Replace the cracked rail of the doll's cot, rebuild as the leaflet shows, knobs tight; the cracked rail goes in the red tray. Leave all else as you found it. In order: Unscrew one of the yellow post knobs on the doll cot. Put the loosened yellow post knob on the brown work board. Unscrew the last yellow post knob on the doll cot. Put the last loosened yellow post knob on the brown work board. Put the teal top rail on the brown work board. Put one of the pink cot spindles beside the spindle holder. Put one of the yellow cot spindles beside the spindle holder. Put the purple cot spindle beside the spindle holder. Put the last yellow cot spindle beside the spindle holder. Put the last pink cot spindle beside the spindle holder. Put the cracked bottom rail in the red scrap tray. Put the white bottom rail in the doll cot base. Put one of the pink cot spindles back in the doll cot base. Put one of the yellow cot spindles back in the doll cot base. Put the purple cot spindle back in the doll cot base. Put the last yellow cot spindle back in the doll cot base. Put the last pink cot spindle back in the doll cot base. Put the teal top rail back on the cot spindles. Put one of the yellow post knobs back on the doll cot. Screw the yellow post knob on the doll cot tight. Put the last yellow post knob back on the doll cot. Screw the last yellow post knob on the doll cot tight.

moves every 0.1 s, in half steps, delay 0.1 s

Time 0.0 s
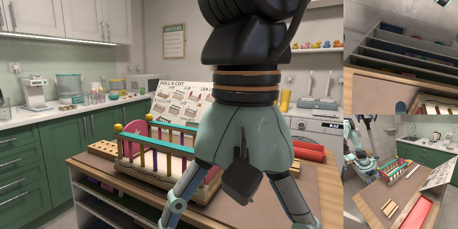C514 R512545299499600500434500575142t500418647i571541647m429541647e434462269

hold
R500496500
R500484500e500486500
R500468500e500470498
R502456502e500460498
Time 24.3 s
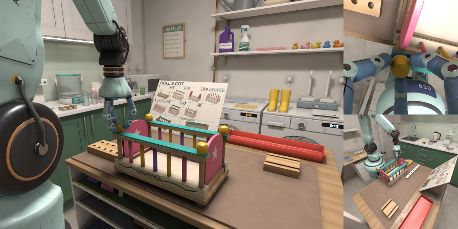C514 R452545400500600500557500418027t500479647i518511647m482511647e444432330

R500500500500518500500t500501499i498499499m502498499
R500500500500434500500t500506497i492496495m508495495
R500500500500396500500t500512495i486492492m514492492
R500500500500388500500t500514494i484490490m518491490
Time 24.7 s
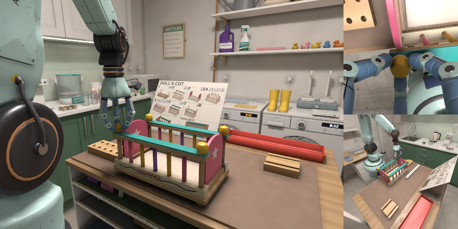C514 R452545399500600500542500409023t500479647i516510647m483509647e444432330

R500498500500390498500i484490491
R500498498500388498500
R500498498500386500500
R500498498500386500500
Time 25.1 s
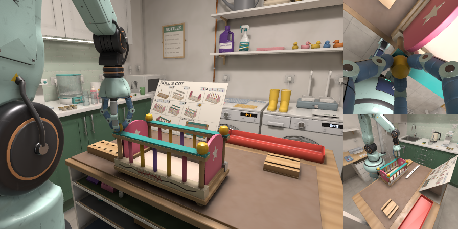C514 R452545400500600500595500470021t500481646i516509646m484509647e444432330

R500498498500388500500
R500498498500388498500
R500498500500388498500
R500498500500388498500
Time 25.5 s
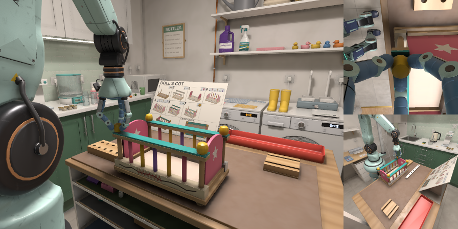C514 R452545400500600500586500551021t500481646i516509646m484509647e444432330

R502498498500388500500
R502498498498388500500
R500500500500388498500
R500500500500386498500
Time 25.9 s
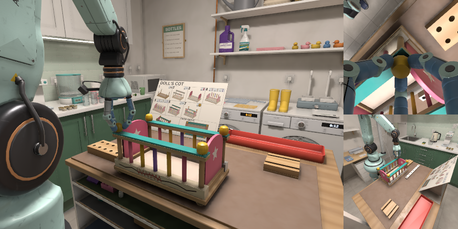C514 R452545400499600500520501598021t500481646i516509646m484509647e444432330

R502498500500388498500
R502498500500388500500
R500500500500390500500
R500500500500388498500
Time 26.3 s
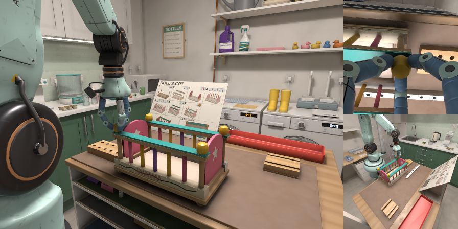C514 R452545399500600500440500580021t500481646i516509646m484509647e444432330

R500500500500386498500
R500500500500386500500
R502500500500390500500
R502500500500388498500
